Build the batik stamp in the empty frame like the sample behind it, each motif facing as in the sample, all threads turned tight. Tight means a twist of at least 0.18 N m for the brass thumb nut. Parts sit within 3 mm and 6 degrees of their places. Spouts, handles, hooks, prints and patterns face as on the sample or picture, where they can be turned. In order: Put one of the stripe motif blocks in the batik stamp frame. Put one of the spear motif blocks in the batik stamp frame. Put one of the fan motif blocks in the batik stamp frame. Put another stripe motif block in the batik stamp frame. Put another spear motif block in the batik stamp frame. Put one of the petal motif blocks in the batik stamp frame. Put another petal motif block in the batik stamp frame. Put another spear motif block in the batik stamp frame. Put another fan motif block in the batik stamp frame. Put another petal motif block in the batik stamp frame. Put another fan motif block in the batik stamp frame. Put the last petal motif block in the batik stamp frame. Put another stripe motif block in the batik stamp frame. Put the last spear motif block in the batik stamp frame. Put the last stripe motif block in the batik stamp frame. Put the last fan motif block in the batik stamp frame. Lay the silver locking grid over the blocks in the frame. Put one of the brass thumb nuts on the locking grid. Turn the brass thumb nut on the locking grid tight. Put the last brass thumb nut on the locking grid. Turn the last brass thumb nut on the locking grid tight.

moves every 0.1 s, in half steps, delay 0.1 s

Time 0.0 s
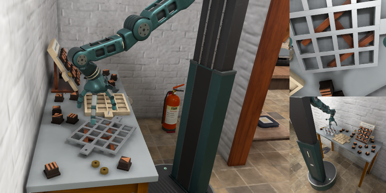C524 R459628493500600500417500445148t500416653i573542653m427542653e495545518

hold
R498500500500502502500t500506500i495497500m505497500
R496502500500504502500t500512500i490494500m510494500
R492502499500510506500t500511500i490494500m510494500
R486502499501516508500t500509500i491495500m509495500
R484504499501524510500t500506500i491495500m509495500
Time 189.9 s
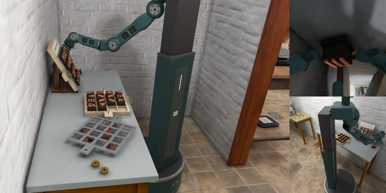C524 R375649653499576435588470464062t500461652i535520653m467519652e456602677

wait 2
Rt500505500i495497500m504498500
Rt500511500i490494500m509495500
Rt500512500i489494500m510494500
Rt500502500i496498499m503498500
Rt500504498i493496497m506497498
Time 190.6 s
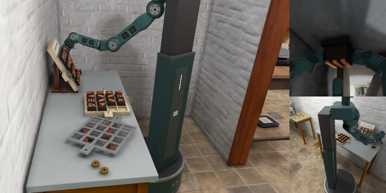C524 R375649653499576435588470464044t500470653i527516653m475515652e456602676

Rt500507497i489494495m508495496
Rt500509497
Rt500509498i490494497m507496498
R501500502
R501500508
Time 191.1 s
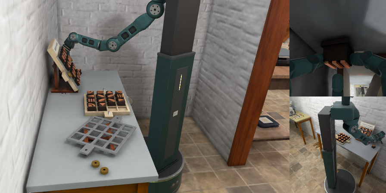C524 R375649653499576435588470464035t500471652i525515652m483510649e456602676

R501500516i489494496
R502498527t500508497
R504498537
R504500545
R504500551
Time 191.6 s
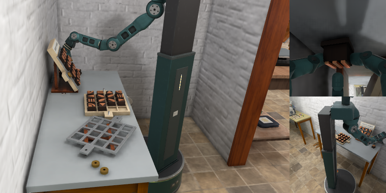C524 R375649659499576435588470464034t500471652i525515652m485509648e456601679

R505500555
R506500557
R505500555
R503498547
R503498541
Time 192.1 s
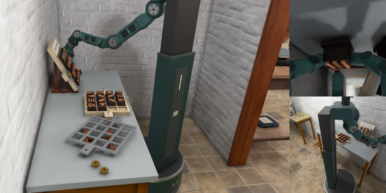C524 R376649673499576434588470464034t500471652i525515652m485509648e456600686

R504500532
R503500522
R502500512
R499498504
hold
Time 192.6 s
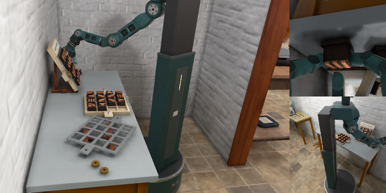C524 R377649679499576435588470464034t500471652i525515652m485509648e456598690

hold
Rt500504499i495497498
Rt500501500i499500500
R500498500t500499500i501500500m499501500
Rt500498500i501501500m498501500
Ri501501499m497502500
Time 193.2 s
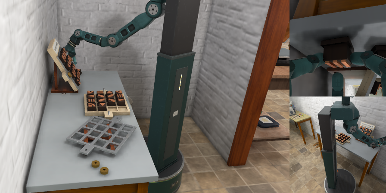C524 R377649679499576435588470464036t500470652i527516653m484509648e456598690

Rt500497500i502501500
Rt500492500i507504500m488507502
Rt500493500i506503500m486508503
Rm487507503
Rm492505502
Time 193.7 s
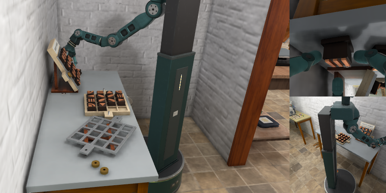C524 R377648679499576435588470464055t500462652i533519652m472516651e456598690

hold
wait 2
R501496502
R499490504
R499484509
R497478509
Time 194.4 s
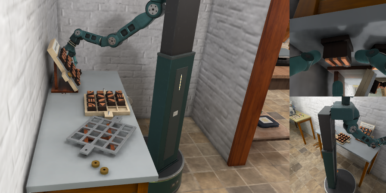C524 R377648679499576435588470464060t500462652i533519652m467519652e456598690

R499474509
R500478506
R499488504
hold
R500500500
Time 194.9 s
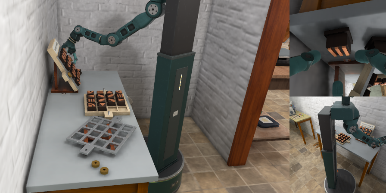C524 R377643681499576435588470464060t500462652i534519652m467519652e455597691

hold
R500496500
R500484500e502488499
R500468500e502472499
R500454500e502460499
R502450499e500458500
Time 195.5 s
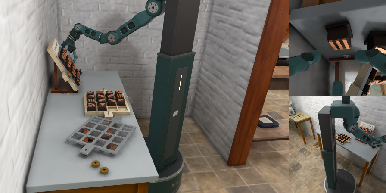C524 R376638681499576435588470464060t500462652i534519652m467519652e455594691

R500454500e500458500
R500458500e500460500
R500462500e500460500
R500460500e502460499
R500458500e502460499
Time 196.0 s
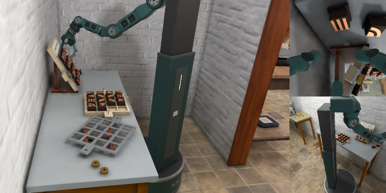C524 R377627681499576435588470464060t500462652i534519652m467519652e455584691

R500460500e502460499
R500466500e502460499
R500478500e502464499
hold
hold
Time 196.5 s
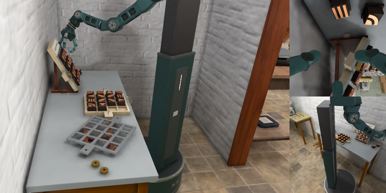C524 R377618681499576435588470464060t500462652i534519652m467519652e455573691

hold
hold
hold
R503500501503504501500
R503500503504506501500
R505502503509508501500
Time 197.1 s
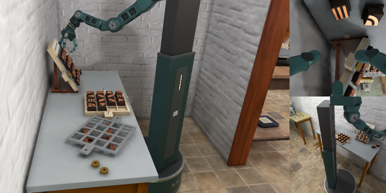C524 R377619681498576436588471462060t500461652i533519652m467519652e455573691

R508504506511512503500
R513508508516520503500
R516508510521524506500
R518508511523528507500
R521510512521530508500
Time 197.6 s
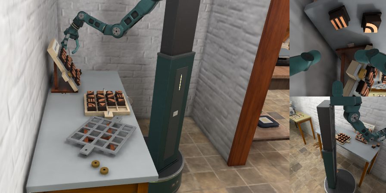C524 R379620684486584448581480446060t500461652i534519652m467519652e462581686

R523512513521530508500
R523512513521530506500
R525510513516528505500
R522510510515524506500
R514510504512520504500
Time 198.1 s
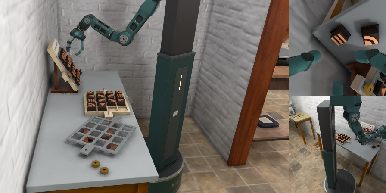C524 R385623688470590469565496424060t500461652i534519652m467519652e474591679

R501508496511518501500
R480510485510520499500
R465512478512522498500
R460514475511524496500
R465514478511524494500
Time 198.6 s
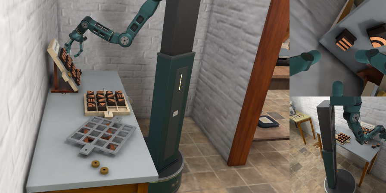C524 R381626686465592484550504413060t500461652i534519652m467519652e475592674

R475512483510520492500
R486510488505522490500
R494506494489550491500
R497502497474582492500
R498500501467600494500
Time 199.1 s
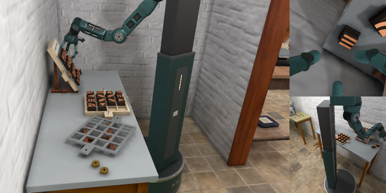C524 R377629682469595494520501402060t500461652i534519652m467519652e465586669

R498500501466606492500
R501500502466608492500
R501498502466606492500
R501498502464606493500
R499498503464606493500
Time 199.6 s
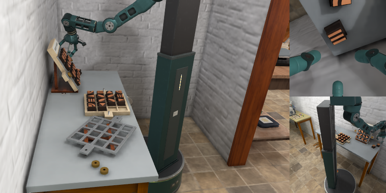C524 R377629682469595495433474430060t500461652i534519652m467519652e450571671

R501498502466606492500
R501498502466606492500
R501498502465606495500
R500500500465606495500
R501500502464606493500
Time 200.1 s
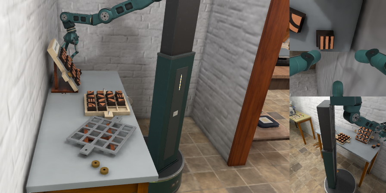C524 R377629682469595494407471521060t500461652i534519652m467519652e442559679

R501500502464606493500
R501500502465606495500
R502502499465606495500
R502500499465606495500
R502500499465606495500
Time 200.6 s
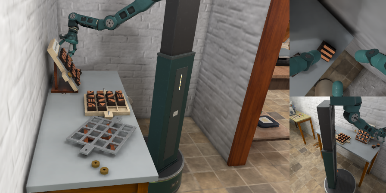C524 R376629683469595494465494593060t500461652i534519652m467519652e451569686

R502500499465606495500
R502502499464606493500
R502502499464606493500
R501500497465606495500
R502500499467606494500
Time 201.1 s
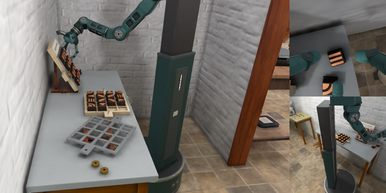C524 R377629683469595494555523581060t500461652i534519652m467519652e466585684

R499500498468600494500
R496504495481570494500
R495510491495536491500
R495518491505520484500
R497522490507516477500
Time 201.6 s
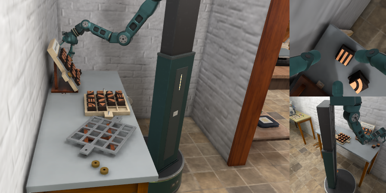C524 R376630682473596497592527529060t500461652i534519652m467519652e473590678

R499526492508516474500
R502528493508516472500
R504530494507516477500
R504530494506514479500
R505534496505510484500
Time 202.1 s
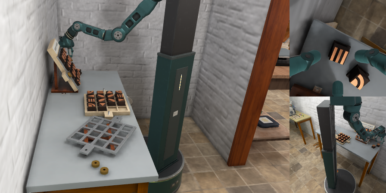C524 R377638680495600505599505516060t500461652i534519652m467519652e464585675

R501530497504508488500
R502526499504504492500
R500516500
R500510500
hold
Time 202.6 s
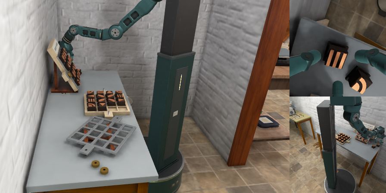C524 R378644680503600508599496512060t500461652i534519652m467519652e459581673

hold
hold
R501510504500506500500t500505500i495497500m504498500
R500522506497512499500t500511500i491495500m509495500
R498530507t500511500i490494500m510494500
R497530505500504500500t500503499i496497499m504497499
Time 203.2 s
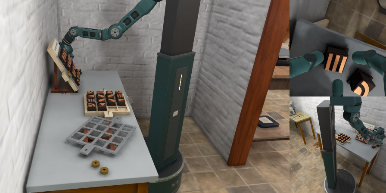C524 R378647681504600507600496507047t500469652i528516652m472516652e459580673

R501524502t500501500i499500500m501500500
R502516499i499500500m501500500
R499508498t500506499i493496498m507496498
R500504500t500510497i487492496m513493496
Rt500512496i484491494m515491494
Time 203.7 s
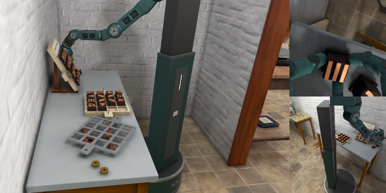C524 R377651681504600508600496506039t500472652i525514652m476514652e457579673

Rm514492494
R500500500i486492494m513493495
R500492500t500509496i487492494m512493495
R500482500t500509497i488493495m511494496
R503464501t500508497
R509450503500498500500m510494496
R528446510500494500500i489494495
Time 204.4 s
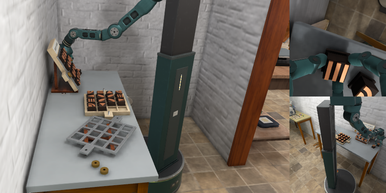C524 R378648681504600508600496506037t500473652i524514652m477513652e458580673

R551450513500488500500
R578460506498482501500
R596470492498478501500
R606484471499476498500
R605490455499474498500
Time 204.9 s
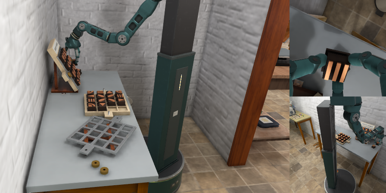C524 R392637682501600507598497518038t500473652i524514652m477513652e473591674

R598496439497472499500
R590498428497472499500
R583500420499472498500
R578500416500472500500
R572500411500472500500
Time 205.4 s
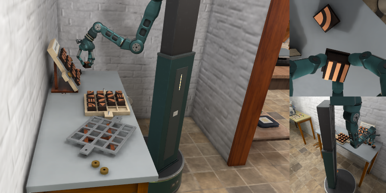C524 R417635666500600507591498541038t500473652i524514652m477513652e495600670

R566500407497472499500
R561502404497470499500
R559502403499470498500
R556502400499472498500
R552500397498472501500
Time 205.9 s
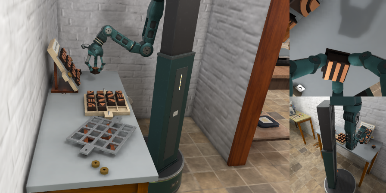C524 R434635643498600507578498563038t500473652i524514652m477513652e507602667

R549500398498472501500
R549500398500470500500
R546502397499472498500
R544502395499472498500
R540500392497472499500
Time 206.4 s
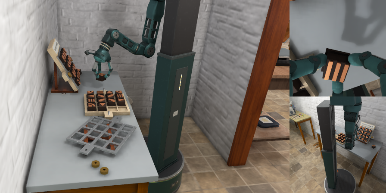C524 R446635616496600506559497580038t500473652i524514652m477513652e508602663

R540500392498470501500
R540502392500470500500
R540502392500472500500
R539500393499472498500
R537500393499472498500
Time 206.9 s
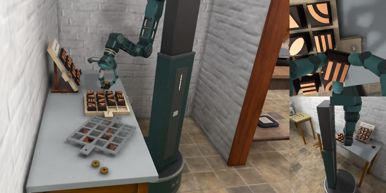C524 R457636588494600506537497593038t500473652i524514652m477513652e503600652

R535500396500472500500
R534502398500474500500t500507498i489494496m510495496
R531500410498476501500
R525500422498478501500
R520504439500484500500
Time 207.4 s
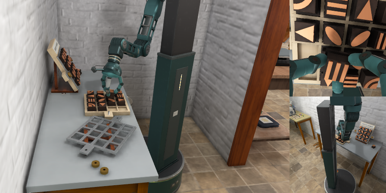C524 R466636562493600505514496599038t500473652i524514652m477513652e500594634

R514506453500488500500
R510510472497492499500
R504510486
R501508496m510496496
R500502500500500500500m510496496
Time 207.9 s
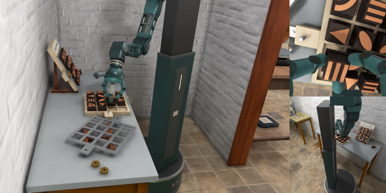C524 R469638551493600504504496600038t500473652i524514652m477513652e499590627

Rm510496496
Rm510496496
Rm510496496
R503500497500498500500m510496496
R507502496m510496496
R507514496500498500500m510496496
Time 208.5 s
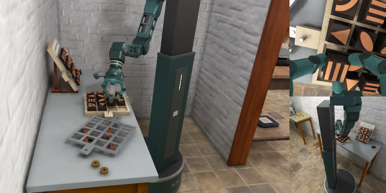C524 R470639551493600504503496600038t500473652i524514652m477513652e499589627

R504528499m510496496
R502534499m510496496
R500530500m510496496
R500524500m510496496
R500520500m510496496
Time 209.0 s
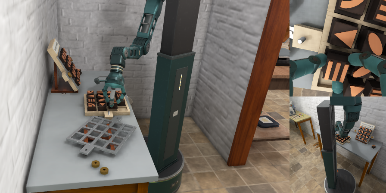C524 R470645550493600505503496600038t500473652i524514652m477513652e499589627

R500516500m510496496
R500512500t500508497m510496496
R500508500m510496496
Rm510496496
Ri490494496m510496496
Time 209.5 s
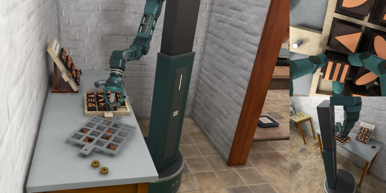C524 R470649550493600504503496600038t500473652i524514652m477513652e499589627

Rm510496496
Rt500506498i492495497m508497497
Rt500502499i497498499m503499499
R502500499t500499500i501500500m499500500
R502498499t500499500i501501500m499501500
R502494499t500498500i501501500m498501500
R502488499t500497500i502501500m498501500
R500482500t500494500i505503500m495503500
R496474501498498501500t500491500i507504500m493504500
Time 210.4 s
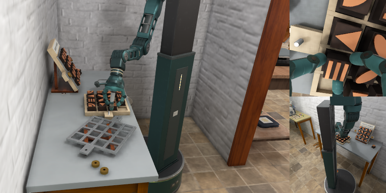C524 R471648550493600504503496600043t500471652i526515652m474515652e500590627

R487466504498494501500m493504500
R469470508496488501500
R449478512494482502500t500498500
R432488518492476502500
R418492525491472505500
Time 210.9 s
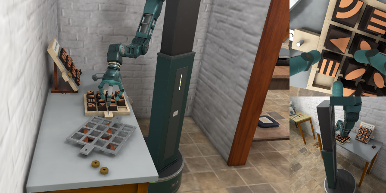C524 R465641552492600501495499600060t500462652i533519652m467519652e497590628

R409496532489466506500
R404496536487464506500
R409496538488464508500
R421496541490468509500
R438496541494470508500
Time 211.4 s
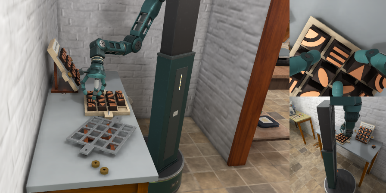C524 R442639559488599489466507594061t500461652i533519652m466519652e486588633

R452498541496474506500
R464498539497478505500
R475500533500478506500
R486500521506452511500
R496500508511422515500
